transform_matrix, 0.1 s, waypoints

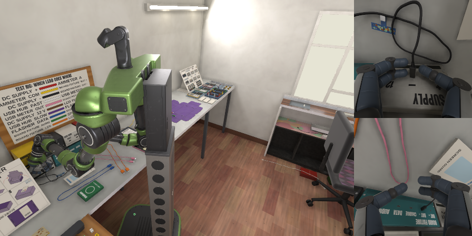R 416 -170 856, 29 4 -96, -5 100 3, 19, tips 0 -19 130, 12 17 131, -12 17 131. L 644 9 838, 5 -8 -100, 56 83 -4, 18, tips 0 18 130, 12 -17 131, -12 -17 130. Base. Camera -263 799 1757, 7 -86 -50, -100 -9 2
right matrix: -0.956 -0.052 0.288 0.416 -0.042 0.998 0.040 -0.170 -0.290 0.026 -0.957 0.856; gripper: 0.019; thumb: 0.000 -0.019 0.130; index: 0.012 0.017 0.131; middle: -0.012 0.017 0.131
left matrix: -0.825 0.562 0.047 0.644 0.558 0.826 -0.080 0.009 -0.084 -0.040 -0.996 0.838; gripper: 0.018; thumb: 0.000 0.018 0.130; index: 0.012 -0.017 0.131; middle: -0.012 -0.017 0.130
base: 0.000 0.000 0.000

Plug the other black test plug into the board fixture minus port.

right matrix: -0.957 -0.049 0.288 0.416 -0.039 0.998 0.040 -0.170 -0.289 0.027 -0.957 0.857; middle: -0.012 0.018 0.131
left matrix: -0.823 0.565 0.047 0.644 0.561 0.824 -0.077 0.009 -0.082 -0.037 -0.996 0.838; gripper: 0.012; thumb: 0.000 0.013 0.130; index: 0.012 -0.012 0.131; middle: -0.012 -0.012 0.130
base: 0.001 0.000 0.000
